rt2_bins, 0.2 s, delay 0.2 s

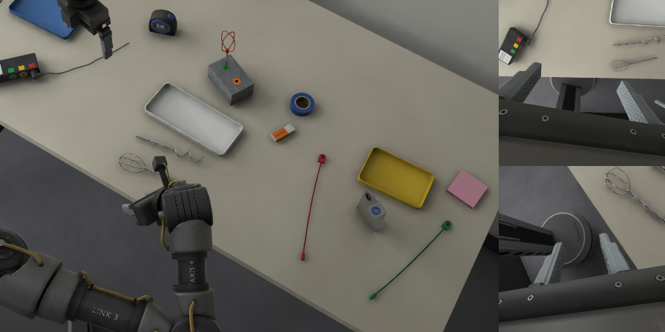R 388 -282 985, -6 62 -78, 97 -15 -19, 50. L 537 21 1148, 0 0 -100, 0 -100 0, 110. Camera -27 -823 2407, 40 27 -88, 67 -74 8

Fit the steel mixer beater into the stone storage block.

0 143 144 122 85 119 153 139 128 128 128 128 128 128 0
